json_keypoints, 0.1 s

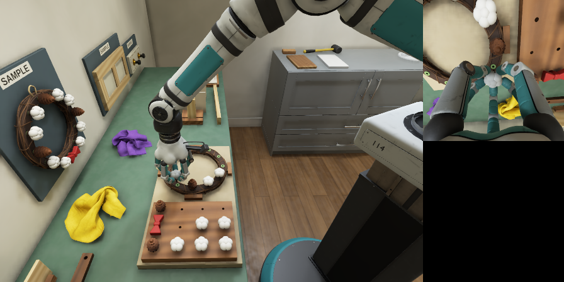R 567 -361 106, 0 0 -100, 100 10 0, 30, tips 0 -22 146, 21 -7 146, 14 19 146, -14 19 146, -22 -7 146. Base. Camera 657 154 649, -31 -72 -62, -92 40 -1
{"arm": {"points": [566.2, -361.6, 225.7, 541.9, -363.9, 105.6, 591.4, -359.0, 105.8], "thumb": [0.0, -22.3, 146.2], "index": [20.9, -6.7, 145.9], "middle": [13.6, 18.6, 146.2], "ring": [-13.8, 18.9, 146.1], "little": [-22.0, -6.9, 145.7]}, "base": [0.0, 0.0, 0.000]}

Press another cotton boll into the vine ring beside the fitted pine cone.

{"arm": {"points": [565.9, -361.3, 219.4, 548.9, -362.9, 99.3, 583.9, -359.5, 99.5], "thumb": [0.0, -4.4, 136.6], "index": [-2.9, 1.0, 131.4], "middle": [-2.5, -1.2, 131.9], "ring": [2.2, -1.2, 132.1], "little": [1.0, -0.8, 131.7]}, "base": [0.2, -0.1, 0.000]}
